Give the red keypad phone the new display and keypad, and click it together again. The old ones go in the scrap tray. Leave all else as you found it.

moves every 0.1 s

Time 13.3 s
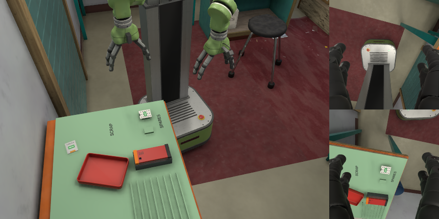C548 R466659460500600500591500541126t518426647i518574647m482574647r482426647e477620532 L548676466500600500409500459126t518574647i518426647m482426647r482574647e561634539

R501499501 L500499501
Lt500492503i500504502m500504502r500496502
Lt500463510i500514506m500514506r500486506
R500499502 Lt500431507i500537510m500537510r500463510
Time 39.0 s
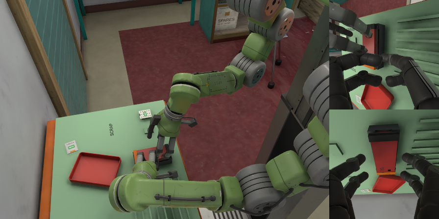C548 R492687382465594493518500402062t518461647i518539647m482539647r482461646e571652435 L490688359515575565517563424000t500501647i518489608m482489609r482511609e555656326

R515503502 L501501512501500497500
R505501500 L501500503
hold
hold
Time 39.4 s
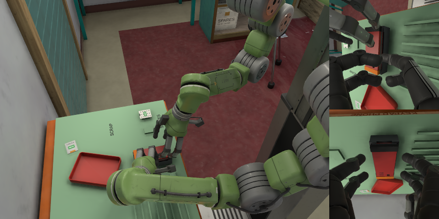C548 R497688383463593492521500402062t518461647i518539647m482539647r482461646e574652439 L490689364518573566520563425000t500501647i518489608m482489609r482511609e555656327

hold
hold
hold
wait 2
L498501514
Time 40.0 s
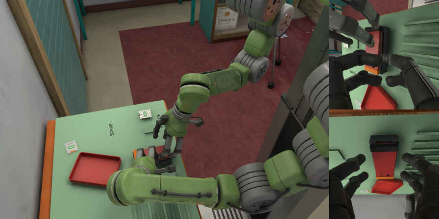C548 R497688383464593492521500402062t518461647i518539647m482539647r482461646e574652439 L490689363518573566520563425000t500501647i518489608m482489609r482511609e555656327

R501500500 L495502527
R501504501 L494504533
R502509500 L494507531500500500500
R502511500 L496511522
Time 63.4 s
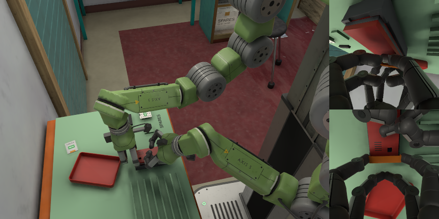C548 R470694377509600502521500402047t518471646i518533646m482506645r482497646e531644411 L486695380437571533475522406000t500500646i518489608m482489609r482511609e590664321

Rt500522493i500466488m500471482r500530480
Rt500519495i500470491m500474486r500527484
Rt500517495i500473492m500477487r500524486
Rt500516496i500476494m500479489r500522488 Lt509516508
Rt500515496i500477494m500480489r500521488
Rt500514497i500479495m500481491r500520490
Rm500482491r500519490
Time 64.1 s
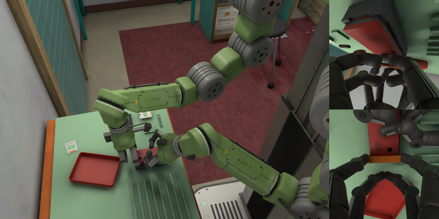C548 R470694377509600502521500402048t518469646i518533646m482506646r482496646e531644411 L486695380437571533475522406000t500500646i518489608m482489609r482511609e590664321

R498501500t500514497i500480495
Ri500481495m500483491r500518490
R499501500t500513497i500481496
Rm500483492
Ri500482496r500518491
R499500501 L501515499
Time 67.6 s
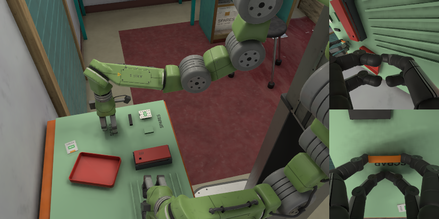C548 R446703418497600499521500402049t519468647i518534646m482507647r482496647e525647423 L487686337468577556496558418000t500500647i518489608m482489609r482511609e576663328

Rt500502500i500498500m500498499r500502499
Rt500499500i500501500m500501500r500500499
Rt500499500i500501500m500501500r500499500
Rt500498500i500502500m500502500r500498500
Rt500497500i500503500m500502500r500498500
Rt500494500i500506500m500507500r500493500
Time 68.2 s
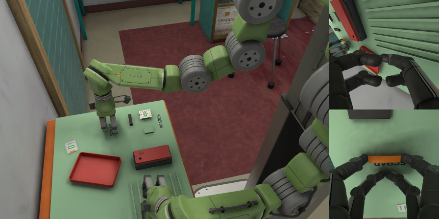C548 R446703418497600499521500402053t519466647i518535646m482510647r482493647e524647423 L487686337468577556496558418000t500500647i518489608m482489609r482511609e576663328

Rt500487500i500514500m500518500r500483500
Rt500482499i500520500m500526500r500475500
Rt500483499i500520500m500524500r500473500
Rt500495499i500517499r500478499
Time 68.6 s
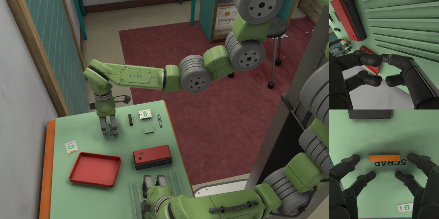C548 R446703418497600499521500402086t519449646i518551647m482532647r482472647e524647423 L487686337468577556496558418000t500500647i518489608m482489609r482511609e576663328

Rt500505500m500510499r500483499
Rt500508501i500496500m500507499r500487499
Rt500507501i500490501r500496500
Rt500506500i500488501m500504500r500501500
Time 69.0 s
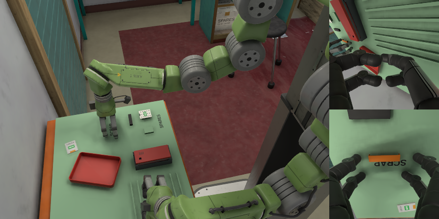C548 R446703418497600499521500402086t519454647i518555646m482542646r482455646e525647423 L487686337468577556496558418000t500500647i518489608m482489609r482511609e576663328

Ri500496501m500500501r500504501
Rt500505500i500492501m500498501
Ri500488500m500497500r500503500
Rt500503500i500494500m500495499r500505499
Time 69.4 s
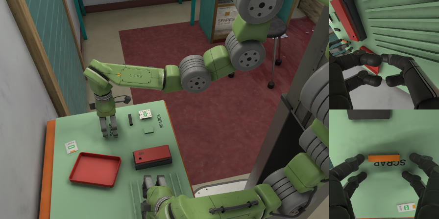C548 R446703418497600499521500402074t519460647i518550647m482541647r482458647e524647423 L487686337468577556496558418000t500500647i518489608m482489609r482511609e576663328

Rt500503499i500494500m500494499r500507499
Rt500504500i500496501m500494500
R501499501i500494500
Rt500497501i500492500m500504501r500496501
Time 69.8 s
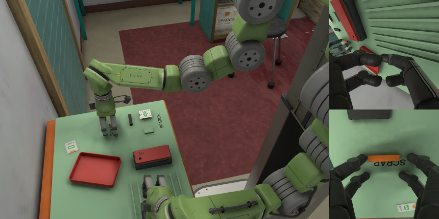C548 R446703418497600499521499402066t519464646i518546647m482535646r482465646e524647423 L487686337468577556496558418000t500500647i518489608m482489609r482511609e576663328

Ri500491500
Rt500497500i500493500
hold
R501499500
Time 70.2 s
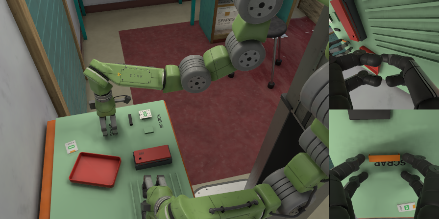C548 R446703418497600499521500402062t519460647i518539647m482540647r482461647e525647423 L487686337468577556496558418000t500500647i518489608m482489609r482511609e576663328

hold
R500495500i500501500
R500491500i500499500m500499500r500501500
R501486500t500505499i500493499m500492499r500508499
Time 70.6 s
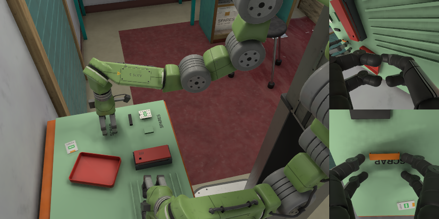C548 R446701418497600499521500402061t519460647i518537647m482540647r482460647e524646423 L487686337468577556496558418000t500500647i518489608m482489609r482511609e576663328

R503481499t500502500i500501500m500498500r500502500
R509474494
R518471487r500497500
R530481477
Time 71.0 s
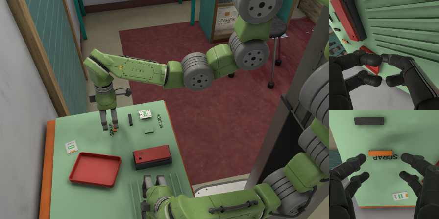C548 R449691415496600499521500402059t519462647i518537647m482537647r482463647e527644423 L487686337468577556496558418000t500500647i518489608m482489609r482511609e576663328

R540493470501500499500
R544499467
R544500467500500498500
R544501467
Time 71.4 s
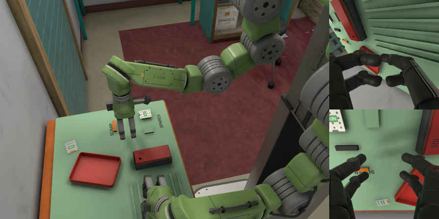C548 R465689403497600500521501402060t519462647i518538647m482537647r482462646e541646421 L487686337468577556496558418000t500500647i518489608m482489609r482511609e576663328

R544501467
R544501467500499498500
R543501468e521500503
R536502474500500498500e516500504
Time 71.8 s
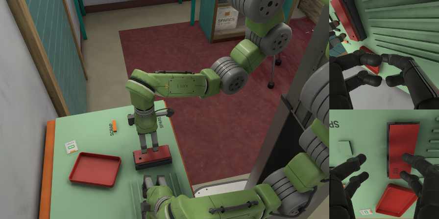C548 R486690387499600501522501402060t519462647i518538647m482537647r482462646e552647422 L487686337468577556496558418000t500500647i518489608m482489609r482511609e576663328

R526503481e510502503
R514503490e505502502
R505501497e502500501
hold
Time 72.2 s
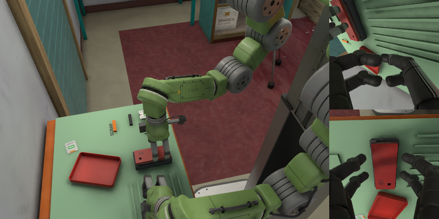C548 R493691382500600501522501402060t519462647i518538647m482537647r482462646e555648422 L487686337468577556496558418000t500500647i518489608m482489609r482511609e576663328

hold
R500508500
R500516499499501500500
R501515499
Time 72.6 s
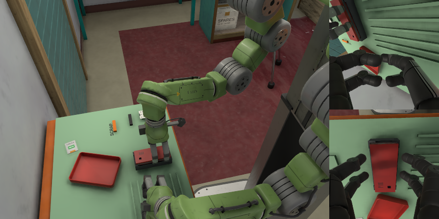C548 R492694382500600500521500402060t519462647i518538647m482537647r482462646e555649422 L487686337468577556496558418000t500500647i518489608m482489609r482511609e576663328

R501510500
R501506501
R501502501
hold
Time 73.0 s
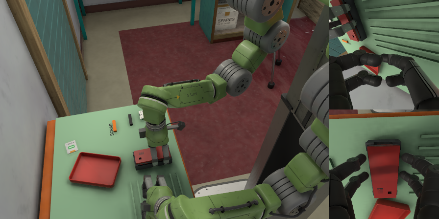C548 R492697382500600500521500402060t519462647i518538647m482537647r482462646e556651423 L487686337468577556496558418000t500500647i518489608m482489609r482511609e576663328

Rt500503500i500497500m500497500r500503500
Rt500509500i500492500m500491500r500508500
Rt500504500i500495500m500494499r500505500
Rt500517496i500476494m500475493r500524494
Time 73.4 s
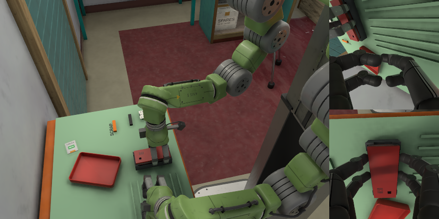C548 R492697382500600500521500402048t519468647i518532647m482531647r482467646e556651423 L487686337468577556496558418000t500500647i518489608m482489609r482511609e576663328

Rt500501500i500497500m500499500r500503500
Rt500506499i500492499m500491499r500509499
Rt500522493i500470490m500469489r500530490
Rt500536484i500452475m500451474r500549475
Rt500540481i500447469m500446468r500553469
hold
Rm500447469r500552470
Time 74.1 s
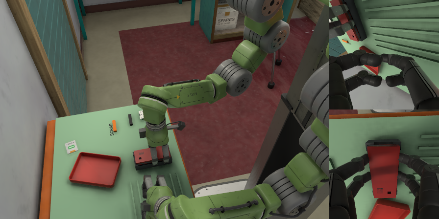C548 R492697382500600500521500402043t519471646i518529646m482529646r482471646e556651423 L487686337468577556496558418000t500500647i518489608m482489609r482511609e576663328

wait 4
R501498500
hold
hold
hold
R503500500
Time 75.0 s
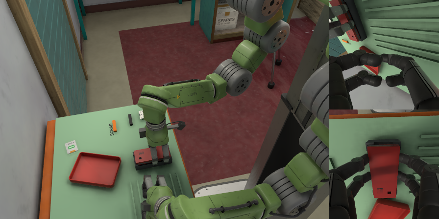C548 R492697382500600500521500402043t519471646i518529646m482529646r482471646e556651423 L487686337468577556496558418000t500500647i518489608m482489609r482511609e576663328

R504501501
R505502501
R506502501
R508502502500500499500
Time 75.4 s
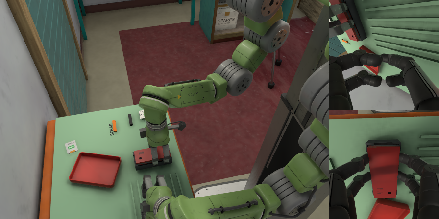C548 R493697382499600500521500402042t519471646i518529646m482529646r482471646e556651423 L487687336468577556496558418000t500500647i518489608m482489609r482511609e576663328

R509503502
R508502502500500498500
R507501501501500497500
R507502501501500497500
